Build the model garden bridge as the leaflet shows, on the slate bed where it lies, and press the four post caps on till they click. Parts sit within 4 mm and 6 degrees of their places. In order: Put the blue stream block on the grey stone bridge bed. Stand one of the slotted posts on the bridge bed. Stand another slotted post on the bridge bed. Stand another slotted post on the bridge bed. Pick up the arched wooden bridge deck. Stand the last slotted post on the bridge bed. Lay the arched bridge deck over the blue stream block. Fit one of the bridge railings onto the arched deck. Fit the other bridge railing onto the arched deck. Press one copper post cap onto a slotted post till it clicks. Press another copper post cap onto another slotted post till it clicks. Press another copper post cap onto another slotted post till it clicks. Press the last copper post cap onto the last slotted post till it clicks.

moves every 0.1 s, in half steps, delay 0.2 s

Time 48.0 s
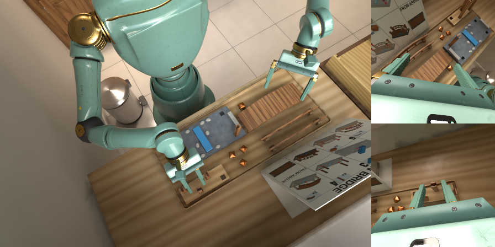C570 R483697263533574442413500450039e397674309 L559683337474579444409500542110e587651438

R507540488
R507536488
R505528491
R502516497
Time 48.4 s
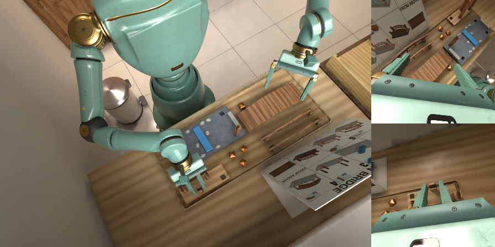C570 R485706260532575442412500452027e398677310 L559684337474579444409500542110e587651438

hold
hold
R500498500500500500472
hold
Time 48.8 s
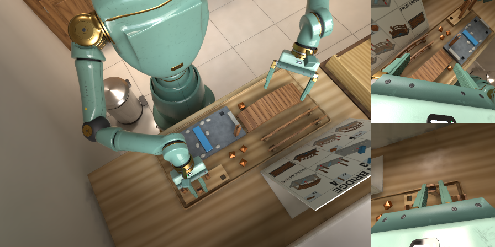C570 R486710259532575442412500452027e399679311 L559683337474579444409500542110e587651438

hold
hold
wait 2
R499476502
R496454507
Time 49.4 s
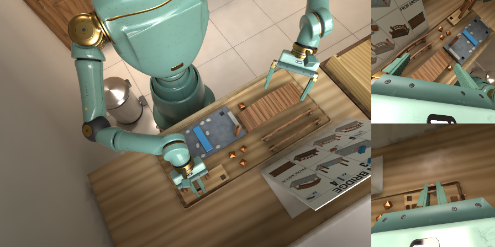C570 R486710259532575442412500452015e399679311 L559683337474579444409500542110e587651438

R482452531502498508500
R466464557506498517500
R454478573509498524500
R451492578508498526500
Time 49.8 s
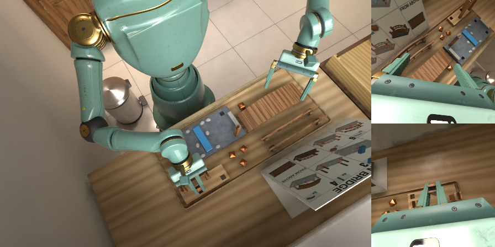C570 R484703262531575442413498451015e398676310 L559684337474579444409500542110e587651438

R460502567507498523500
R468508553506498517500
R482516531504498512500e497508505
R493520512e500514507
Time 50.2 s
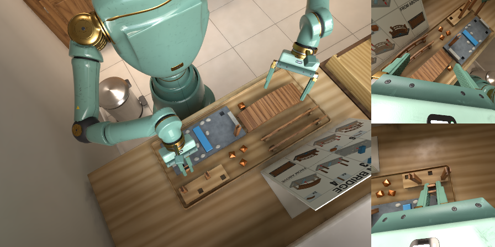C570 R475700277519582446415486449015e394673309 L559683337474579444409500542110e587651438

R499514502
R500506500
hold
R499500502
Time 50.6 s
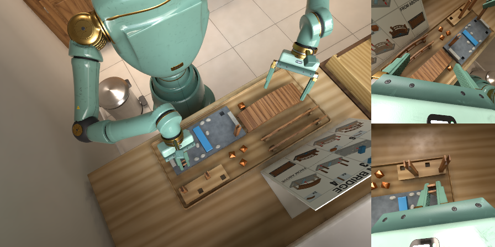C570 R472703281515584448416483448015e394674310 L559684337474579444409500542110e587651438

hold
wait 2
R499504502
R501510503498502499500
R502512501
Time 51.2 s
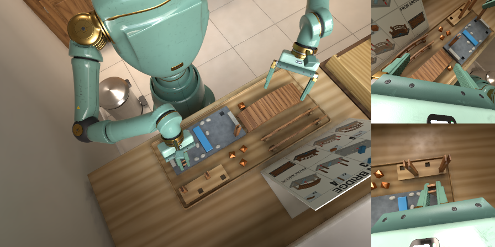C570 R472704281515584448416483448015e394674310 L559683337474579444409500542110e587651438

R502512501
R503510499
R505506499
R504502500499500497500
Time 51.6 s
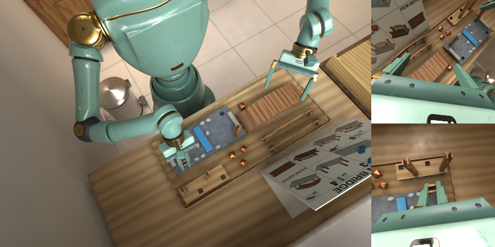C570 R473707281515584447416483449015e394676310 L559684337474579444409500542110e587651438

R499500502498500492500
R493500503496500484500
R488502504494502478500
R485502505493502477500
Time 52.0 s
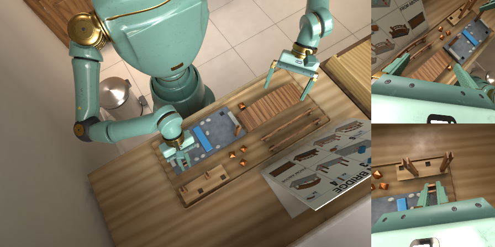C570 R473707281518582446415485449016e393677311 L559683337474579444409500542110e587651438

R485500505493500477500
R488502504496500484500
R491506504497500489500
R493510503
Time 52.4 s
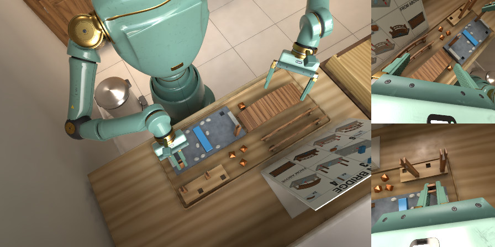C570 R470708282530576442413497450015e383679314 L559683337474579444409500542110e587651438

R496514502
R497510501
hold
hold
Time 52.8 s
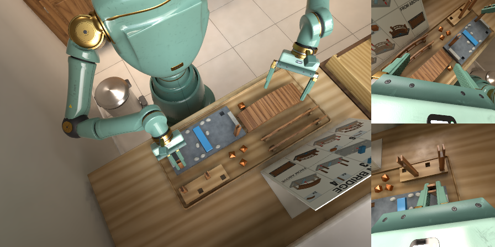C570 R469710282533574441413499450015e379681316 L559683337474579444409500542110e587651438

R499502502502500501514 L499506506500508500500
R499500502 L500514512500516500500
R500498500 L502528513501522498500
R500494500 L500540512503528499500
